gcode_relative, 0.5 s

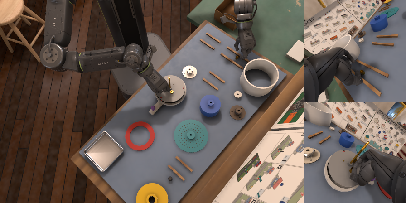R 556 -50 923, 3 19 -98, 97 21 7, 0, tips 15 31 90, 16 42 91, 6 38 53, -9 36 47, -18 35 43. L 564 299 900, 8 -16 -98, -98 16 -10, 15, tips 14 -20 91, 14 -59 92, 5 -37 62, -8 -34 56, -18 -33 50. Base. Camera 983 -206 1904, -37 8 -92, 45 89 -11

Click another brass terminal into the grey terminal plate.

T1 M100 (thumb) -1.0 -7.7 3.3
T1 M100 (index) -1.1 7.0 3.6
T2 G91 G1 X-1.7 Y-0.7 Z-18.5 A0.0 B0.0 C0.0 S7.2
T2 M100 (thumb) 1.0 -5.1 0.0
T2 M100 (index) 0.6 6.9 0.0
